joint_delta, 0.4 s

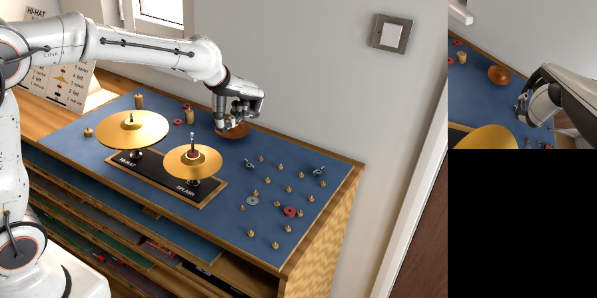R joints 16 4 107 0 35 -24, 649 -128 138, 4 -2 -100, 99 -13 4, 2, tips 25 49 154, 26 83 156, 9 63 89, -14 60 80, -31 59 72. Torso joints 365. Base. Camera -180 -644 752, 68 45 -58, 56 -83 2

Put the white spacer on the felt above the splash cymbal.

R563425526650652133498t501504498i501496498m500500500r500500500l501500500 B500500500
